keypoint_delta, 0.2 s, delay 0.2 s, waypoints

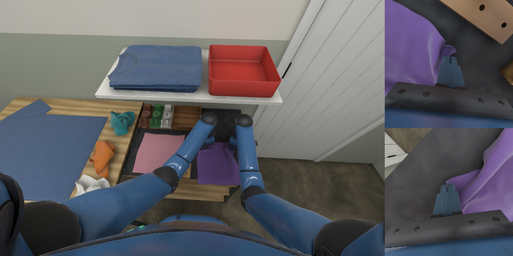R 226 770 418, -2 100 -3, -51 -3 -86, 3. L 75 770 428, 1 100 -3, -28 3 96, 2. Head 3 54. Camera 794, 0 81 58, 100 0 0

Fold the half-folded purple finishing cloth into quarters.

R502497501497499499503500506 L499497501500500507501500498 E501500
